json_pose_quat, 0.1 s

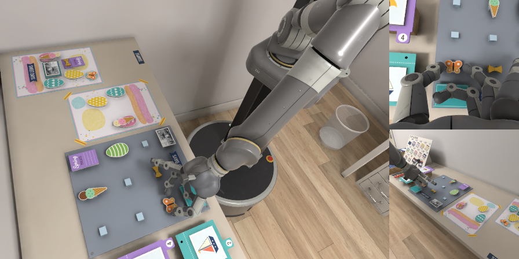R 653 87 868, 52 -21 -83, -34 -94 3, 40, tips 0 -33 176, 30 126 155, 0 30 178, -30 -25 119. Camera 916 242 1631, -52 -31 -80, -69 70 18
{"arm": {"position": [0.653, 0.087, 0.868], "rotation": [0.063, 0.943, -0.159, 0.286], "gripper": 0.040, "thumb": [0.000, -0.033, 0.176], "index": [0.030, 0.126, 0.155], "middle": [0.000, 0.030, 0.178], "ring": [-0.030, -0.025, 0.119]}}

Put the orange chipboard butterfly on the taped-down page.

{"arm": {"position": [0.653, 0.087, 0.856], "gripper": 0.041, "thumb": [0.000, -0.034, 0.177], "middle": [0.000, 0.031, 0.178]}}
